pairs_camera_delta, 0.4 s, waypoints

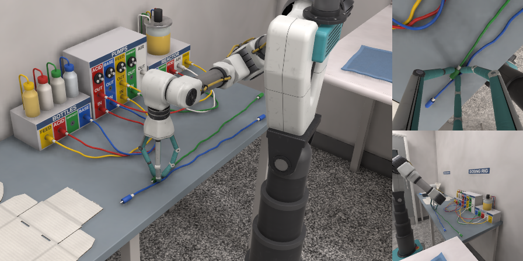R -106 127 1606, -3 83 55, 86 31 -41, 15, tips 0 -15 200, 12 7 199, -11 7 200. Base. Camera 1795, 3 -83 -55

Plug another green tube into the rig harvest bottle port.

position x=+0 y=+0 z=+0 rotation rx=-0.5 ry=+0.5 rz=+0.3 grip=-15 thumb thumb_x=+0 thumb_y=-1 thumb_z=+0 index index_x=-4 index_y=-3 index_z=+0 middle middle_x=+7 middle_y=-4 middle_z=-1 | base forward=+0 left=+0 turn_left=+0.0
